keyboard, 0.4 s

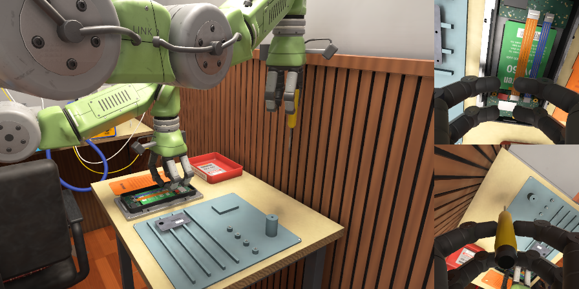R 134 157 630, 0 100 0, -38 0 -93, 11, tips 19 -14 130, 18 13 131, -18 6 130, -18 -6 130. L -116 361 707, 1 100 1, -66 0 75, 13, tips 18 14 130, 18 -14 131, -18 -15 131, -18 15 131. Base. Camera 1218, 0 34 94, 100 0 0

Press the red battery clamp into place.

R> x11 L> d3 r4 w14 i3 q36 l1 x2 index 0 1 0 middle 0 1 0 ring 0 -1 0
